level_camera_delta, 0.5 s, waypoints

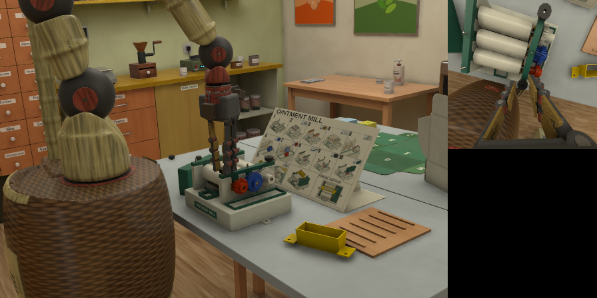R -24 383 1190, 1 100 0, 79 0 -62, 29. Base. Camera 1254, -2 28 96, 100 6 0

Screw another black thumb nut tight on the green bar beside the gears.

R500499501500372500500 B500500500
